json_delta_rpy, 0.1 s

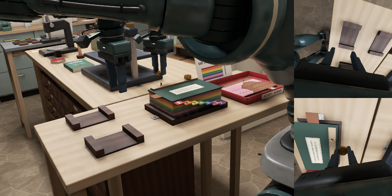R 553 -84 131, 1 0 -100, 99 13 1, 25. L 393 208 185, 0 0 -100, 99 -16 0, 50. Base. Camera -252 615 423, 74 -58 -35, -64 -77 -8

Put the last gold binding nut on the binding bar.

{"right": {"position": {"x": -3.2, "y": 1.8, "z": 2.7}, "rotation": {"roll": -0.3, "pitch": 0.0, "yaw": 9.8}, "grip": 0.15}}
